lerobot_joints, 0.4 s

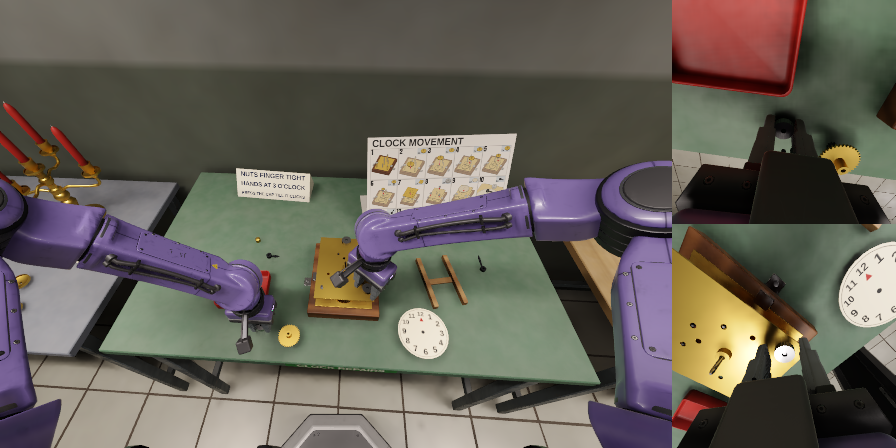R joints 108 25 54 109 -62 -70 138, 434 -75 94, -1 0 -100, -68 -73 0, 38. L joints 115 33 29 123 -83 -47 90, 372 183 18, 0 0 -100, -6 -100 0, 23. Torso joints 804. Base. Head 0 50. Camera 128 0 696, 64 0 -77, 0 -100 0
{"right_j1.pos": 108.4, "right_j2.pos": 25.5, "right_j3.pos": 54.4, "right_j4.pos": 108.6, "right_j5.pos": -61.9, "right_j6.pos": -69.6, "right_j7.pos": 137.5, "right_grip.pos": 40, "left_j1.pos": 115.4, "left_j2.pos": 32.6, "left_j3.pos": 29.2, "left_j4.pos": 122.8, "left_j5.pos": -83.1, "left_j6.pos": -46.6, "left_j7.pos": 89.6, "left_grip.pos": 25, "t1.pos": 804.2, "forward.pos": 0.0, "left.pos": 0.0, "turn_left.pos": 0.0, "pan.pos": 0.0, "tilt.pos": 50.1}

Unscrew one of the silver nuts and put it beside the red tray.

{"right_j1.pos": 108.2, "right_j2.pos": 25.4, "right_j3.pos": 54.4, "right_j4.pos": 108.5, "right_j5.pos": -62.0, "right_j6.pos": -69.5, "right_j7.pos": 137.5, "right_grip.pos": 0, "left_j1.pos": 114.7, "left_j2.pos": 32.4, "left_j3.pos": 29.1, "left_j4.pos": 122.2, "left_j5.pos": -83.5, "left_j6.pos": -46.2, "left_j7.pos": 89.1, "left_grip.pos": 40, "t1.pos": 804.2, "forward.pos": -0.1, "left.pos": 0.0, "turn_left.pos": 0.0, "pan.pos": 0.0, "tilt.pos": 50.0}
